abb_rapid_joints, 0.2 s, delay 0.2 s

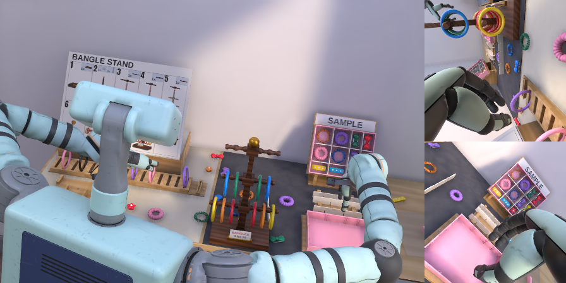R joints 75 74 -52 79 103 -68 25, 653 -359 934, 0 0 -100, 96 28 0, 38, tips 12 14 104, 18 65 106, 3 65 105. L joints 87 79 -94 111 16 -14 28, 599 217 865, 73 8 -68, -19 98 -9, 12, tips 12 -28 105, 18 -52 106, 3 -52 105. Torso joints 171. Base. Camera -542 -430 1801, 79 31 -53, 41 -91 9
T_ROB_R: MoveAbsJ [74.8,73.8,-51.9,78.6,103.4,-68.4,24.6], vmax, fine, tool0;
T_ROB_R: g_MoveTo 38.2;
T_ROB_R: Set_thumb [12.2,14.0,104.4];
T_ROB_R: Set_index [18.1,64.8,105.7];
T_ROB_R: Set_middle [3.3,64.8,105.1];
T_ROB_L: MoveAbsJ [87.2,79.4,-94.1,111.3,16.4,-14.3,28.5], vmax, fine, tool0;
T_ROB_L: g_MoveTo 11.6;
T_ROB_L: Set_thumb [12.4,-27.6,104.6];
T_ROB_L: Set_index [17.6,-51.7,105.8];
T_ROB_L: Set_middle [3.1,-51.9,105.2];
Set_torso [171.2];
Set_base [0.0,0.0,0.0];

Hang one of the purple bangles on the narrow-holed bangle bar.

T_ROB_R: MoveAbsJ [74.8,73.8,-51.9,78.5,103.4,-68.5,24.6], vmax, fine, tool0;
T_ROB_R: g_MoveTo 38.3;
T_ROB_R: Set_thumb [12.3,13.7,104.4];
T_ROB_R: Set_index [18.0,64.9,105.7];
T_ROB_R: Set_middle [3.4,64.9,105.1];
T_ROB_L: MoveAbsJ [81.8,80.1,-94.2,95.9,10.9,5.4,21.8], vmax, fine, tool0;
T_ROB_L: g_MoveTo 11.3;
T_ROB_L: Set_thumb [12.6,-28.1,104.7];
T_ROB_L: Set_index [17.5,-50.9,105.8];
T_ROB_L: Set_middle [3.1,-51.7,105.9];
Set_base [-0.1,-0.2,0.0];
